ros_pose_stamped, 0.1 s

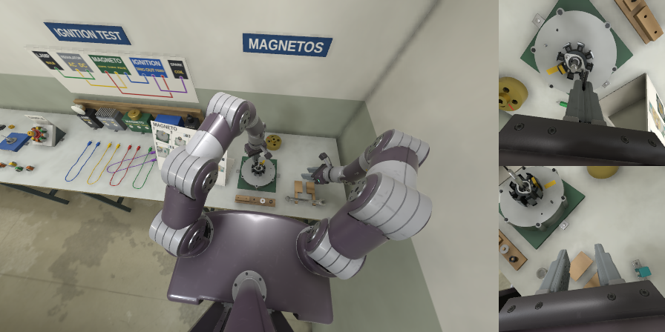R 428 -241 934, 39 48 -79, 77 -64 -1, 40. L 469 30 961, 0 0 -100, -54 84 0, 3. Base. Camera 9 6 1688, 49 6 -87, 11 -99 0
right_pose: {position: {x: 0.4279, y: -0.2414, z: 0.9344}, orientation: {x: -0.857, y: -0.398, z: -0.294, w: 0.142}}
right_gripper: {position: 0.0404}
left_pose: {position: {x: 0.4692, y: 0.0297, z: 0.9605}, orientation: {x: 0.281, y: -0.960, z: 0.001, w: 0.001}}
left_gripper: {position: 0.0033}
base: {forward: 0.0000, left: 0.0000, turn_left: 0.000}

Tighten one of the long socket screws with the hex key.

right_pose: {position: {x: 0.4278, y: -0.2415, z: 0.9345}, orientation: {x: -0.857, y: -0.398, z: -0.294, w: 0.142}}
left_pose: {position: {x: 0.4683, y: 0.0285, z: 0.9596}, orientation: {x: 0.014, y: -1.000, z: 0.004, w: 0.003}}
left_gripper: {position: 0.0000}
base: {forward: -0.0001, left: 0.0000, turn_left: 0.000}
